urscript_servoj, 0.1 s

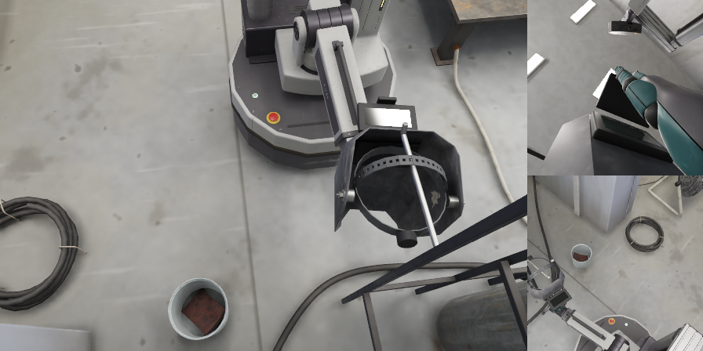R joints -5 78 23 -1 112 -3, 532 59 633, 46 3 89, -89 -3 46, 26, tips 55 104 75, 27 140 92, 4 150 96, -18 141 92, -39 120 82. Torso joints 12. Camera 900 -301 1433, -39 6 -92, 12 99 1
servoj([-0.0865, 1.3561, 0.023, -0.0166, 1.9502, -0.0504])
rq_move(183)
set_thumb([0.055, 0.104, 0.075])
set_index([0.027, 0.140, 0.092])
set_middle([0.004, 0.150, 0.096])
set_ring([-0.018, 0.141, 0.092])
set_little([-0.039, 0.120, 0.082])
set_torso([0.012])

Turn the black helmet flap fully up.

servoj([-0.0786, 1.3099, 0.027, -0.0180, 1.9414, -0.0427])
rq_move(186)
set_thumb([0.056, 0.104, 0.075])
set_middle([0.004, 0.148, 0.099])
set_ring([-0.018, 0.142, 0.092])
set_little([-0.039, 0.120, 0.081])
